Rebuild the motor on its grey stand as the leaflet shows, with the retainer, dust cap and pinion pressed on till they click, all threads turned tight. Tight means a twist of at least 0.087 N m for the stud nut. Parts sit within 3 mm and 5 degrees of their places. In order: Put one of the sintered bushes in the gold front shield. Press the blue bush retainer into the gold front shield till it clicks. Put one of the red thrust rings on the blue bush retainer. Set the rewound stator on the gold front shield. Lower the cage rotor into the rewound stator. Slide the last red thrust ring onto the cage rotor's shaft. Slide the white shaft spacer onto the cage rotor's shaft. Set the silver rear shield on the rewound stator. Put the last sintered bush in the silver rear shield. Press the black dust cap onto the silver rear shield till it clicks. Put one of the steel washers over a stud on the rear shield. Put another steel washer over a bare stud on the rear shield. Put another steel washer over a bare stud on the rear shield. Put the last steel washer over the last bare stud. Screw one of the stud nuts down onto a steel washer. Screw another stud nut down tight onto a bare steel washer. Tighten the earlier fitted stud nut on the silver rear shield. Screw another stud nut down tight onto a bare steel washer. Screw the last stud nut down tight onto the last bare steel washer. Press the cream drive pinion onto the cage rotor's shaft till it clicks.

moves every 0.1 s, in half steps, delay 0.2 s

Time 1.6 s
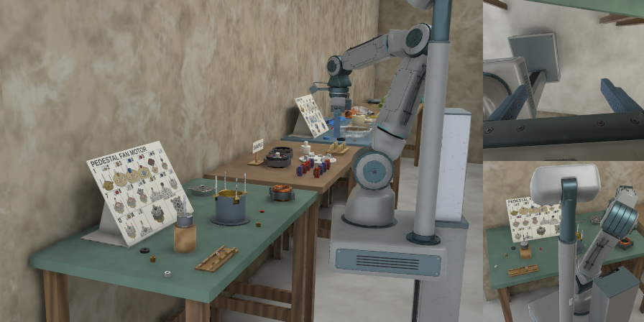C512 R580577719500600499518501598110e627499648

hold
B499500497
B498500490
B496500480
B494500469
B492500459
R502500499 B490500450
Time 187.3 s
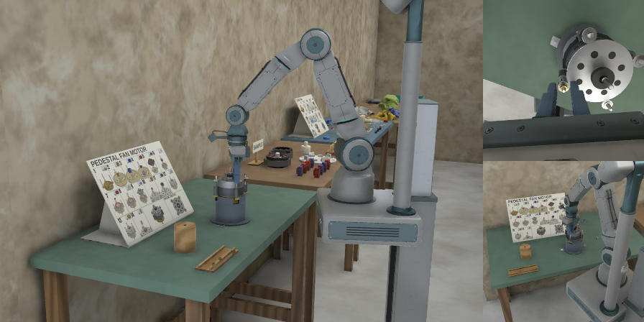C512 R494618717500600499470501595020e557499704

R500500500502390499500e501500508
R500500500502392499500
R500500500502390499500
R501500502500390500500
R500500500500390500500
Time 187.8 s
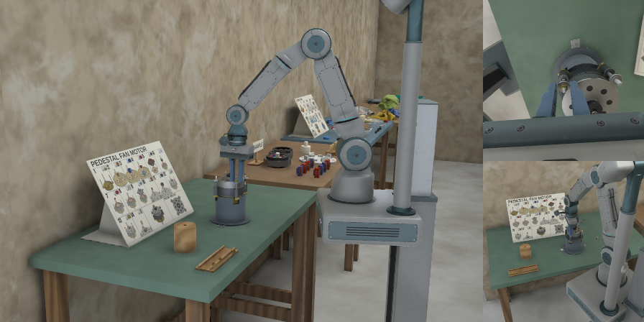C512 R495618718500600500403500525020e557499708

R500500500503390501500
R500500500503390501500
R500500500500392500500
R500500500500418500500
R500500500500462500500
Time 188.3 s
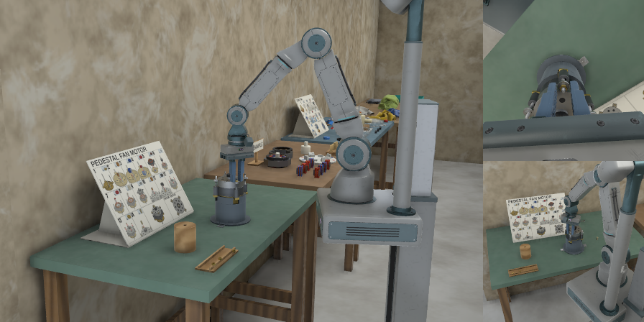C512 R495618718500600500427500432020e558499712

hold
R500500500500500500500
R498500501500500500489
hold
hold
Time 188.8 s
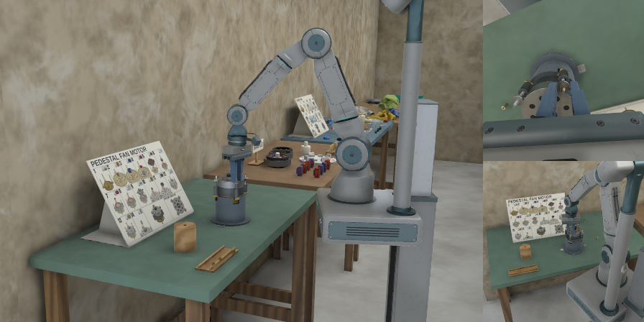C512 R495619718500600500440500420010e558499713

R500500500500526500500
R500500500500566500500
R500500500500594500500
R500500500500602500500
R500500500500602500500
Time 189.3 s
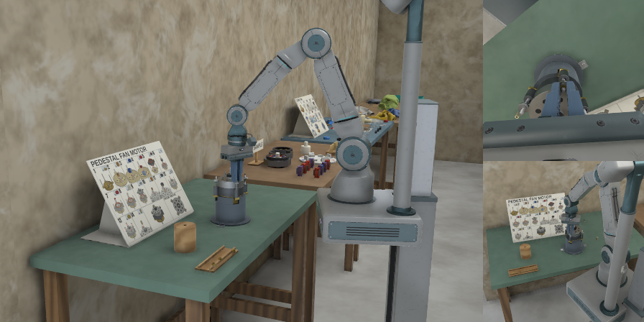C512 R495619718500600500413500450010e558499711

R500500500498602501500
R501498502498604501500
R501498502500602500500
R501498502500602500500
R501498502500602500500e495502478
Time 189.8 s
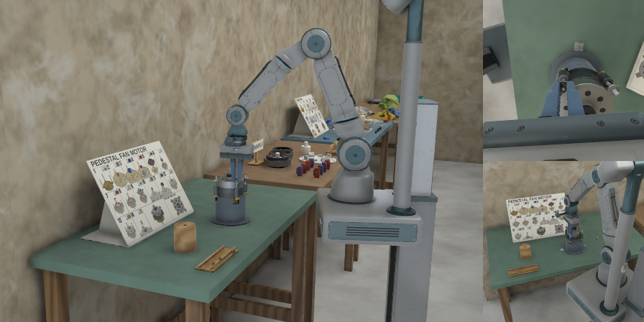C512 R494619718500600500409500541010e557499708

R501498502500602500500
R501498502500602500500
R501498502498602501500
R501498502498602501500
R501498502500602500500
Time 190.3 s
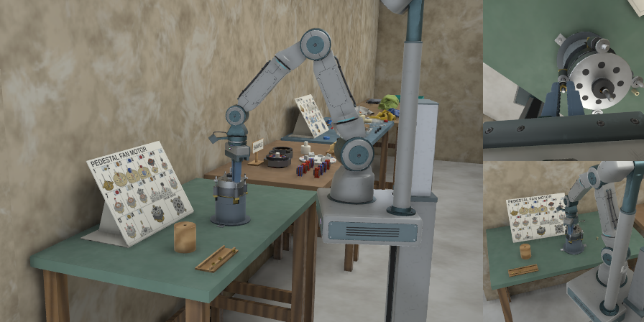C512 R494619718500600500479500598010e556499703

R500498500500604500500
R500498500500602500500
R500498500498602501500
R501498502498576501500
R501498502500536500500
